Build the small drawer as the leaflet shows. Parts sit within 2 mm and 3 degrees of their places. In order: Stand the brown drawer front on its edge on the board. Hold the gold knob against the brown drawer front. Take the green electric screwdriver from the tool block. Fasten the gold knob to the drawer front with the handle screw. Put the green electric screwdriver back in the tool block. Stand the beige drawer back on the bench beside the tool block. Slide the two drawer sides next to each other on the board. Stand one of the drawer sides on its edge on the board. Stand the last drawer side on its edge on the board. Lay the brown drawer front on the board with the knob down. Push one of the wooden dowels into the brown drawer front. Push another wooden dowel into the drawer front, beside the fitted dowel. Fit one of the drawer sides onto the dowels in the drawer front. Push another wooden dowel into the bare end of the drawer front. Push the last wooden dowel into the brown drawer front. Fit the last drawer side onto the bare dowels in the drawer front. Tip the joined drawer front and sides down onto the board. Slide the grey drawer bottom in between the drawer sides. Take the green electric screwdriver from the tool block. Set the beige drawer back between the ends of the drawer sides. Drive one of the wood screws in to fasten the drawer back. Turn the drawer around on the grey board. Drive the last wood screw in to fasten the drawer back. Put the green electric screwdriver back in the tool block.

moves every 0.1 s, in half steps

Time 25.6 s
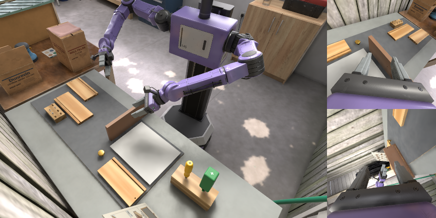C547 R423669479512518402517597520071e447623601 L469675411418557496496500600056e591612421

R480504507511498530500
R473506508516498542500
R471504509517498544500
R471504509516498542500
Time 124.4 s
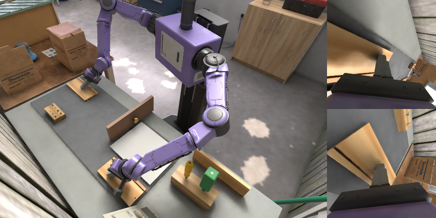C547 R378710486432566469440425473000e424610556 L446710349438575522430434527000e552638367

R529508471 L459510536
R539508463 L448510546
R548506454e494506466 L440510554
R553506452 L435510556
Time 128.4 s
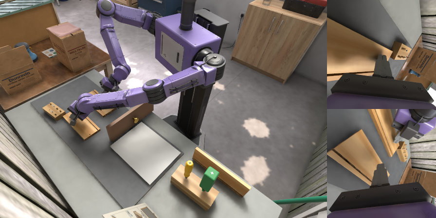C547 R411701456432566469440425472000e425606529 L381710428438575523430434527000e494642410

hold
hold
hold
R497500503496502498500 L501496498500498500500
R492500507492506494500 L502490496500496500500
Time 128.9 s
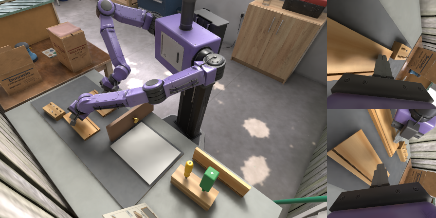C547 R411701456432566468439425473000e425607529 L381709427438575523430434526000e495642410

R484500517484512488500 L509484495499490502500
R478500523476516485500 L516482494500482504500
R477500527473518483500 L527486490501474507500
R477500527471518482500e491520571 L532494488501470507500
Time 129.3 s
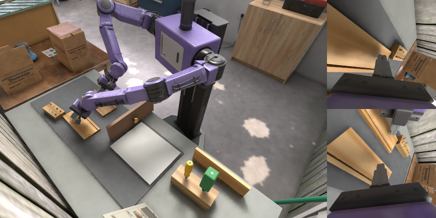C547 R407701460436568465430429491000e423608538 L384707426433573515429431518000e496635404

R476500524473518483500 L533502486501468507500
R478500523476516485500 L534506485502470505500e499428513
R480500519478514485500 L533504486504470506500e504454502
R479500521477516483500 L533506486504470506500e515488478
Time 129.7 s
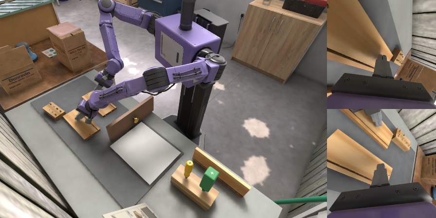C547 R403701464439569461423437509000e423611549 L390707423429570502430429504000e496622405

R476500524473518481500 L533506486503468508500e521512464
R472498527470520479500 L526508488501474507500e519528465
R471500529468522479500 L517512492502482505500e515534472
R470498530468522479500 L508514497501490503500e510530483
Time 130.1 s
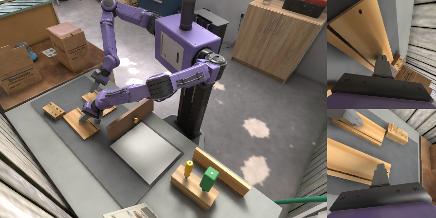C547 R398701469443569456418451530000e424615561 L395709422426567492433426493000e499626399

R470498530468522479500 L504514500e504526491
R471498529467522480500 L508512506e504520491
R470500528467522480500 L515512516
R469500530468522479500 L519512531e510524489
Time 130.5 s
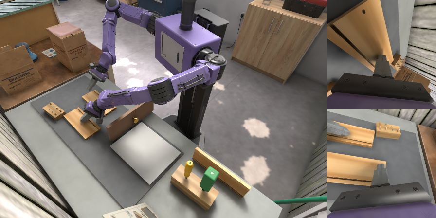C547 R394700474444567450418468548000e427620573 L396709422426566491434425492000e501629397

R469498530468522479500 L521512545e505528494
R470498528470520479500 L516512551e500536500
R470498526470520479500 L506510549e497536505
R474500523474516484500 L498504537e497526507
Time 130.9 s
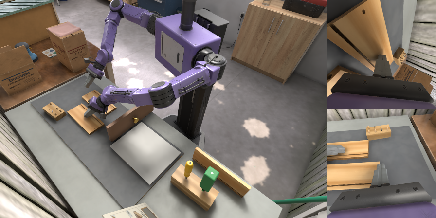C547 R388700480446563444424492564000e432624581 L398709431426566491434425492000e502634396

R479500517482512487500 L496492522e498512504
R487500509490508493500 L497476512e505506494
R496498505495504497500 L498460504
L502456501
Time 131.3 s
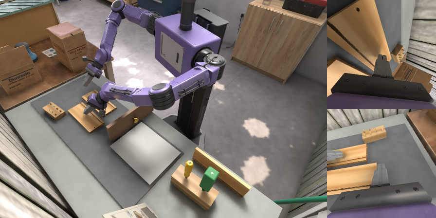C547 R385700481446562442427500568000e434626585 L398705433426567491433426492000e502635395

L502462501
L500478500
hold
hold
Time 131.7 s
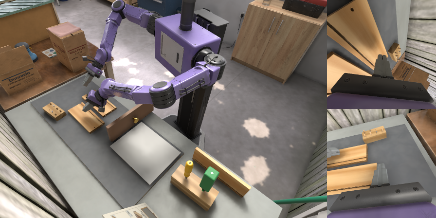C547 R385700481446561442427500568000e434627585 L398701433426567492433426492000e503632394

hold
hold
L506500501495502497500
L514500502489504495500
L525500503480508491500
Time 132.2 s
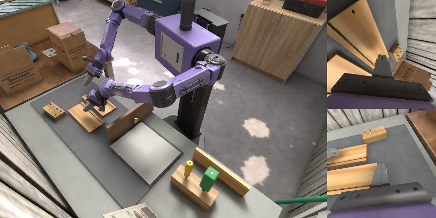C547 R385700481446561442427500568000e434627585 L399701433428568490432427496000e502631394

L536502503470510488500
L542500504466512484500
L546500506462514482500
L547500504462514482500
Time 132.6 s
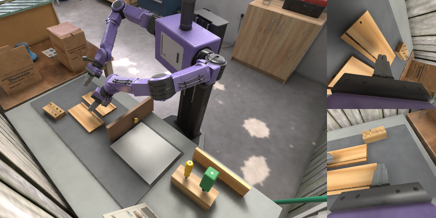C547 R385700481446561442427500568000e434627585 L406701434432571482426434514000e501624397

L547500504462514482500
L547500504462514482500
L547498504460514482500
L547498504460514482500
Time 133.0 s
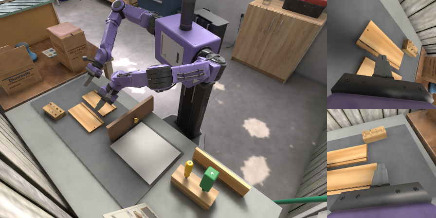C547 R385700481446561442427500568000e434627585 L415701435438572470422448536000e499616401

L545498503460514482500
L547498504462514482500
L547498504462514482500
L545496503462514482500e486466553
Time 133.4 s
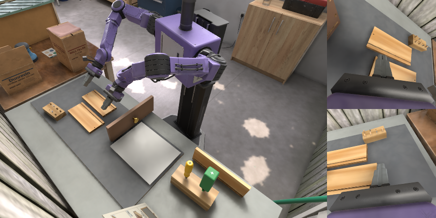C547 R385700481446561442427500568000e434627585 L423701436442570458422468554000e497609409

L545498503462512482500e487468558
L545496503462512482500e488470559
L540496503466512484500
L532496502473510487500
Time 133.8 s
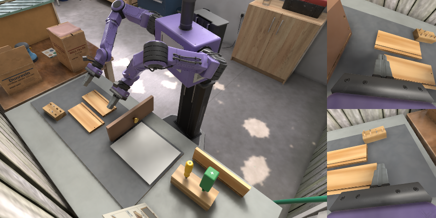C547 R385700481446561442427500568000e434626585 L432700436446564445425493566000e495604419

L522498504482506492500e496496522
L513500501489504495500e498502510
Le498502504
hold
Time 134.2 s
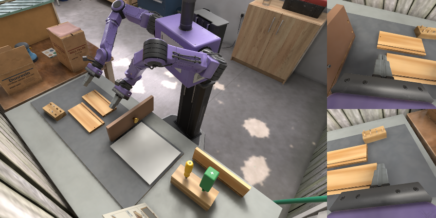C547 R385700481446561442427500568000e434626585 L434700437446562442427500568000e494603422

hold
hold
R501508498 L499506502500498500500e497510497
R501516498 L498514504e493524490
R502530496501498498500 L496528505502498501500e488538492
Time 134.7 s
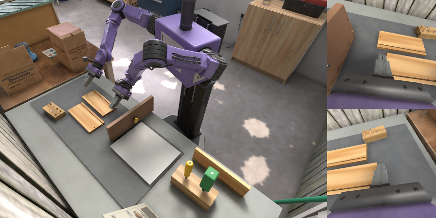C547 R386701481446561442427500568000e433627584 L434701437447561442426500568000e494605421

R502542496 L495542506502498501500e486546498
R503548495 L495550506e485554500
R505548494e491530487 L494548508e486558496
R508536493e494532493 L491536509e490552493
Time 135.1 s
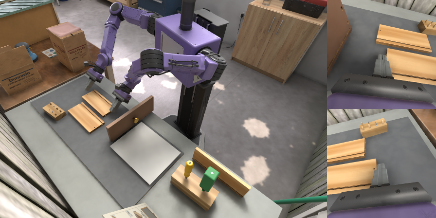C547 R386709480447562442426500567000e431630581 L433709438447562442426500567000e491614421

R512524492e499528497 L490522508e493540497
R513510491 L490510508e496524498
R510502492 L491502509e498516499
R508496493 L492498507e499510497
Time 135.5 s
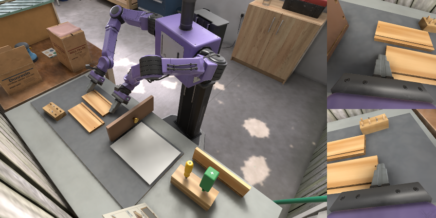C547 R387712479446562442426499568000e431633581 L431712439448561441425500567000e491619420

R508492493 L492494507
R508484493503498493500 L495486506506502496500
R512478492510498489500 L497478507512502492500
R516474494517498482500 L500474509520502485500
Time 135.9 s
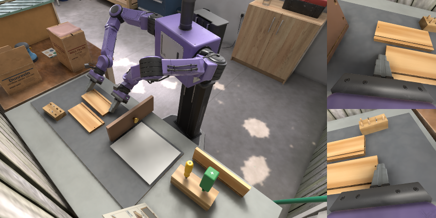C547 R387710479448565445427499568000e431631580 L431710439450565443425501566000e491618417

R517476497525498474500 L502474510528502478500
R517478497528498469500 L501476512534502474500e524484447
R516480499531498466500e484446459 L500478513537502473500
R516482499533498467500 L500480513537502473500
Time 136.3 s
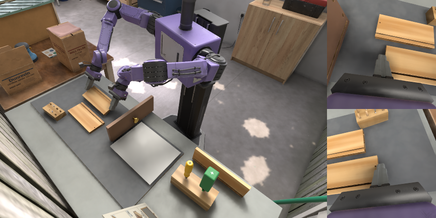C547 R388706480459581458427499568000e428622575 L433707440462581456425501566000e495616408

R518482499533498467500 L500480513538502471500
R518482499531500466500 L500480513538502471500
R517482501531500466500 L500482513538500471500
R515484500531500466500 L502484514537500473500
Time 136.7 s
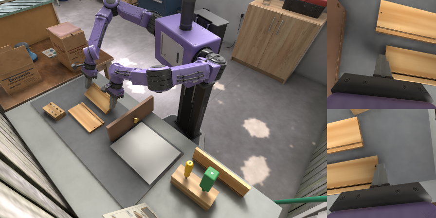C547 R390704482477595477427499568000e425614566 L434704441479594475425501567000e499618401

R515486500531498466500 L502484514537500473500
R516486499531500466500 L500486513538502471500
R516488499531500466500 L500486513538502471500
R516488499533500467500e491498430 L502488514536500470500
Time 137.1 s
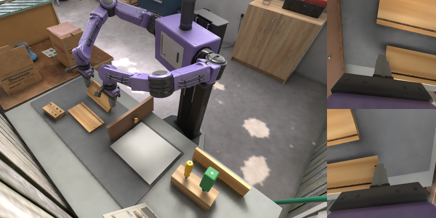C547 R391702483494600495426499568000e423611554 L435702442496600493426502567000e501622397

R517490501533500467500 L501488516535500472500
R517492501531500466500 L501490516538500471500
R515494500531502466500 L501492516538500471500
R516494499531502466500 L501494516538498471500
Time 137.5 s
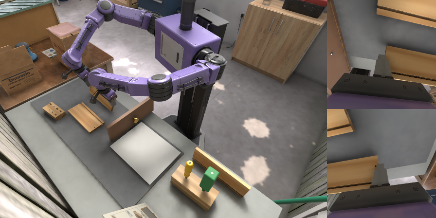C547 R392701484513598517426499567000e422612540 L436701444515598514426502567000e500627398

R516496499531502466500 L501496516535498472500
R515498500530502468500 L501496516535498472500
R515500500529502470500 L501498516534500474500
R514504498525500474500 L501504516530500479500
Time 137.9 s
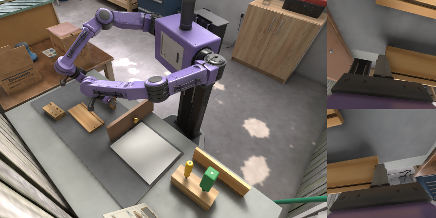C547 R394701486534586539426499567000e423619525 L438701445535586536426502568000e497633403

R513508495518500480500 L500508513523498484500
R511512494509502486500 L499510511513498491500
R507512494 L499510506
R503508499 L503506503
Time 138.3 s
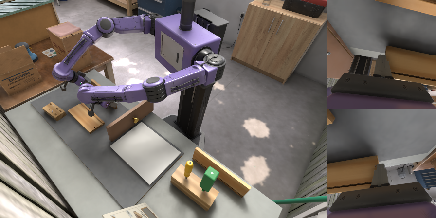C547 R394703487541579546426499567000e424625518 L438703446542579544426501568000e495637407

R497504503 L507506499502498501500
R494500504 L509506495
R490498507 L509502491
R493498506500500500500
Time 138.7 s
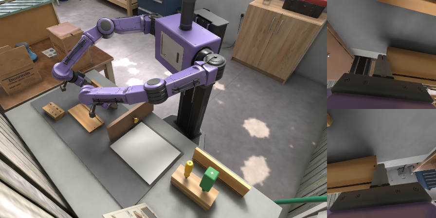C547 R394704487542579545426500568000e424626518 L440704445542579545426500567000e496637405

hold
hold
hold
hold
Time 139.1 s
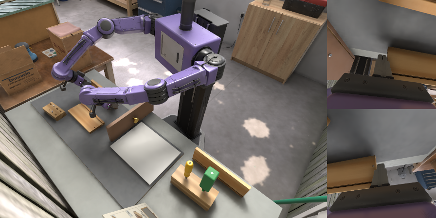C547 R393704488542579545426500568000e424626518 L440704445541579545426500567000e496637404

hold
hold
hold
hold
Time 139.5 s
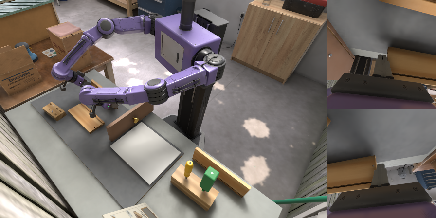C547 R393704488542579545426500568000e424626518 L440704445541579545426500567000e496637404

R499488497 L499486497
R495472496 L496470494
R492444490 L492444490
R489426486 L487428485
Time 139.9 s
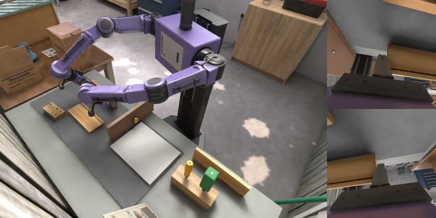C547 R393701487542579545426500568000e424624517 L439700444541579545426500567000e496635404

R490418484501504503500 L484422482497500503500
R494426484501510503500 L485432480492500507500
R505446485500520504500 L486456478485500513500
R515468483499530506500 L486482474478500519500
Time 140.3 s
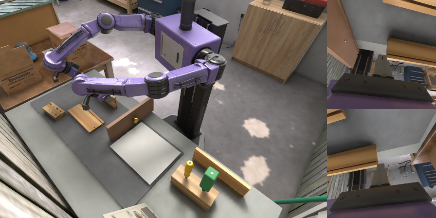C547 R391687484542579544429499570000e425618516 L437687441539582543426500567000e497627403

R522486486500538509500 L485504471473502525500
R525494485499540511510 L486514469470502528500
R526498486499542513509 L486520469469500530500
R527498484499542513506e496470542 L486520469468500531500
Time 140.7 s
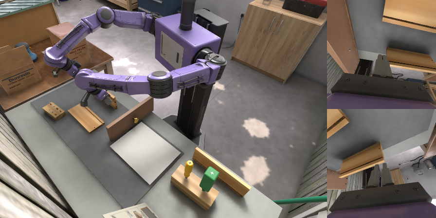C547 R395684481546583532450495587008e425612521 L434688435523594525426500567000e500622398

R526498486499542513500 L485518466468500531500
R526498486499542511509 L484518468466500531500
R526498486499542511500 L484516468467500529500
R525498485499544511508 L486516469469500530500
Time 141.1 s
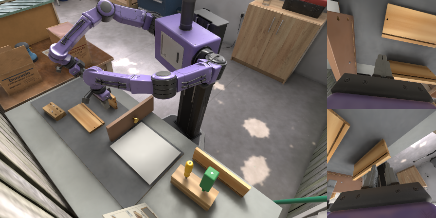C547 R400684478547586519476492597024e425607529 L431692429504600505426500567000e504619394

R525498485499544513500 L486516467469500530500
R525500485499542513507 L486514467468500531500
R525498485499542513500 L486514467466500531500
R524498487499542511506 L486512469466500531500
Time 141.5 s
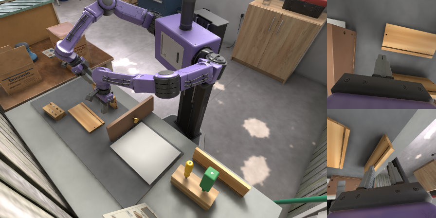C547 R405684475543590506504492600039e426601535 L428695423485598484426500567000e506616392

R522498486499542511500 L484512468467500529500
R524500487499542511500 L486512469469500530500
R522498486499542513500 L486510469469502530500
R522498486499542513500 L486510469468502531500
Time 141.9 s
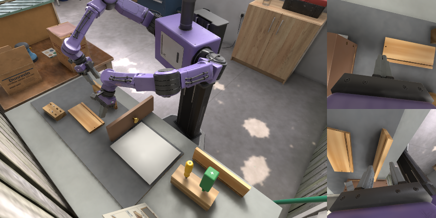C547 R409683473537593496527493596045e429595540 L426697418470589467426500567000e506614392

R522498486499542513500 L487510472466500531500
R523498489499542511500 L487510472467500529500
R521498488499540511500 L487508472470500528500
R518498489499538511500 L488506473470500526500
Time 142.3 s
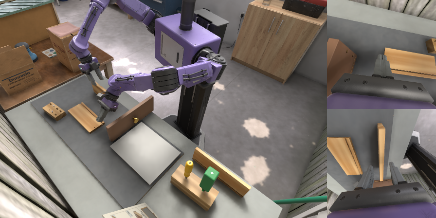C547 R413683470526595486555497583045e433588542 L423699412452571449426500568000e504614396

R515498491500530509500 L492504479477500522500
R511498494499522506500 L496502485484500517500
hold
L499500497
